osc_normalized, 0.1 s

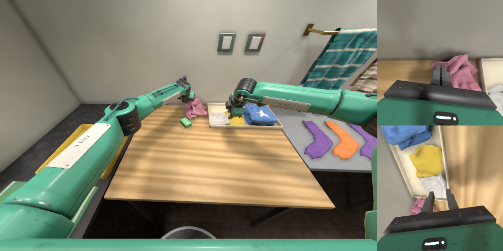R 682 -227 906, 42 -1 -91, -91 4 -42, 30. L 909 6 846, 58 -13 -80, -22 -98 0, 2. Base. Head 0 43. Camera 139 -2 1333, 73 0 -69, 0 -100 0

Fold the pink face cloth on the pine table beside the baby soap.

[0.000, 0.000, 0.000, 0.000, 0.000, 0.000, 0.45, -0.011, 0.002, 0.079, 0.001, 0.006, 0.000, 0.98, 0.000, 0.000, 0.000, 0.000, 0.000]
